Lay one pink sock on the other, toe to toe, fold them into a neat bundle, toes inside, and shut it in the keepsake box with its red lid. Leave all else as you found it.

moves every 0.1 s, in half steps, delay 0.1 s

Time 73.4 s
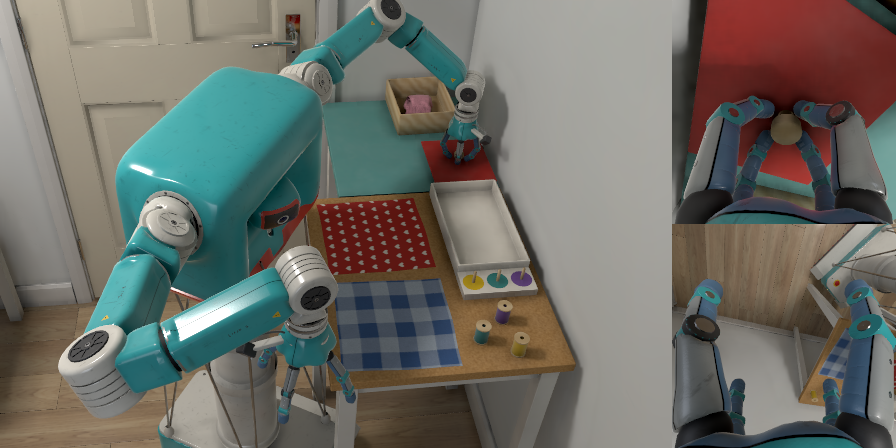C542 R492737428501600500540500592126t500427623i572500623m500572623r428500623e426709407 L584814670500600500480500402028t500520623i520500624m500479623r479500623e525719679

Lt500495500i494500500m500506500r505500500
Lt500500499i494500500m500506500r505500500
Li494500500m500506500r506500500
Li498500500m500506500r506500500
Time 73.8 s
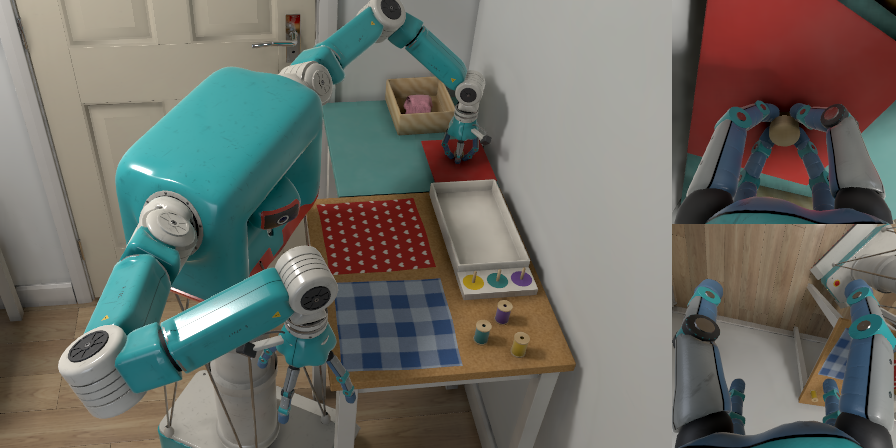C542 R492737428501600500540500592126t500427623i572500623m500572623r428500623e426709407 L584814669500600500480500402020t500518623i515500624m500485624r483500623e525719679

Li499500499m500506499r506500499
Lt500495498i490500495m500509495r509500495
Lt500484492i475500484m500523484r522500485
Lt500476486i465500473m500532473r532500474
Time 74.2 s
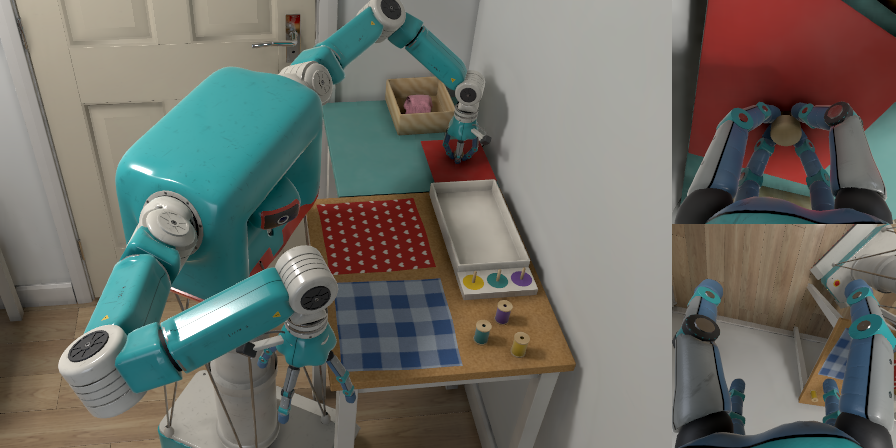C542 R492737428501600500540500592126t500427623i572500623m500572623r428500623e426709407 L584814670500600500480500402016t500518622i513500623m500489623r487500623e525719679

L498492500t500476484i465500470m500533471r534500471
L498474500m500532473r533500473
L500452500i466500472m500531473
L500434500r532500474
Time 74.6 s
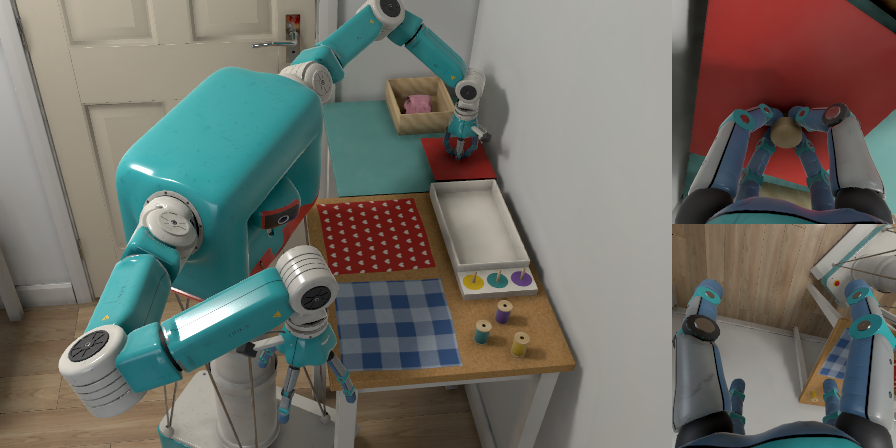C542 R492737428501600500540500592126t500427623i572500623m500572623r428500623e426709407 L584810670500600500480500402011t500515621i510500622m500491622r488500622e523716679

L498426504
L491428519
L485436539
L473458564
